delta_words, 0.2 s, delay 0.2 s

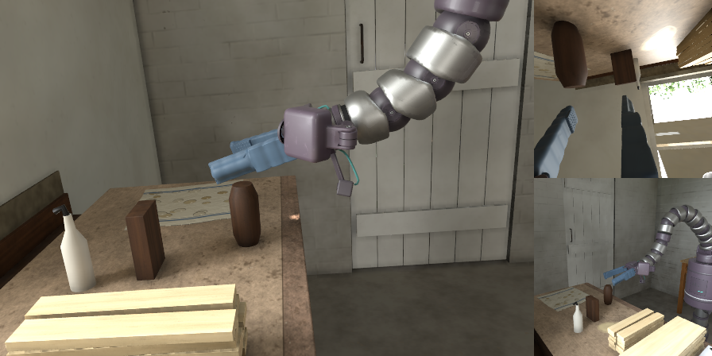R -91 200 694, -95 30 12, -13 0 -99, 96. Camera 367, -2 30 95, 100 8 0

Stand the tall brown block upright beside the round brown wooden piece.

R left 56 down 34 near 37 tipnear 1 ccw 7 tipright 12
